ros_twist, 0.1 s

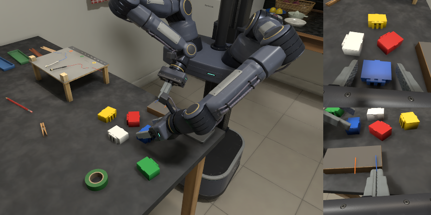R 417 -39 30, 80 1 -60, 1 -100 0, 0. L 613 40 42, -3 -81 -59, -100 4 0, 74. Camera 1122 426 603, -67 -44 -59, -57 82 2

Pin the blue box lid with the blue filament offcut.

right_twist: {linear: {x: 0.073, y: 0.072, z: 0.101}, angular: {x: 0.01, y: 0.05, z: -0.04}}
right_gripper: {position: 0.000}
left_twist: {linear: {x: 0.004, y: 0.010, z: 0.041}, angular: {x: 0.22, y: -0.02, z: 0.01}}
left_gripper: {position: 0.034}
